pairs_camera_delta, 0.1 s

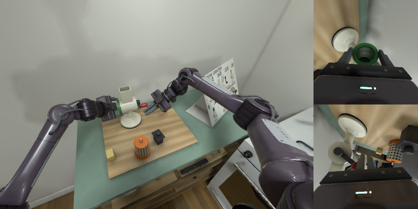R -53 39 653, -78 59 18, 52 79 -34, 7. L -209 15 668, 23 -3 97, -27 -96 3, 78. Base. Camera 597, 0 -75 -66

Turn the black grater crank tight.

R: position x=-9 y=-50 z=-24 rotation rx=-0.1 ry=-4.8 rz=+8.4 grip=+1 | L: position x=+0 y=+0 z=+0 grip=-10 | base forward=+0 left=+0 turn_left=+0.0
